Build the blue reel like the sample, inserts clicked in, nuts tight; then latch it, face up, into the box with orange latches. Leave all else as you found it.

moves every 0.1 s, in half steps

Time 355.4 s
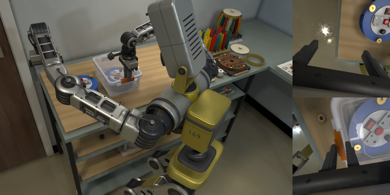C542 R493690493499600501450498586020e554620530 L410669462499600500593501538101e448635404

hold
R500500500500500500500
hold
hold
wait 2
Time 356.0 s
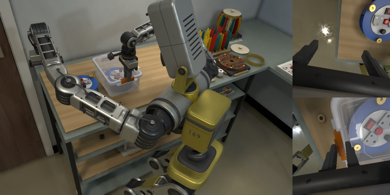C542 R493689493499600501450498586020e554621530 L410669462499600500593501538101e448635403

R501500498500500500514
hold
hold
hold
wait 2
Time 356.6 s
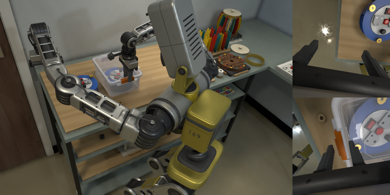C542 R493689493499600501450498586034e554620530 L410669462499600500593501538101e448635404

R503490497498500499500
R504478495497498497500
R501472496
R500472497
